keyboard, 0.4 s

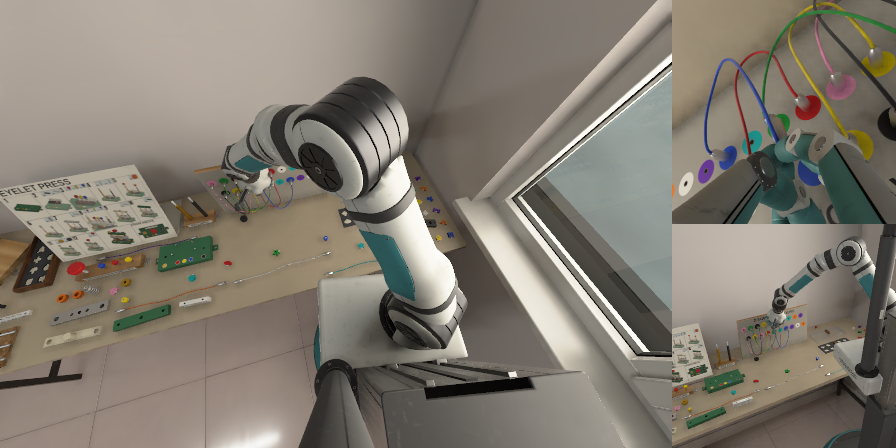R -269 637 511, -12 89 44, -24 -45 86, 29, tips 0 28 100, 1 1 141, 12 16 146, -12 16 146, -9 1 144. Base. Camera 837, 0 88 48, 100 0 0

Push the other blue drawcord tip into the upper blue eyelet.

> x1
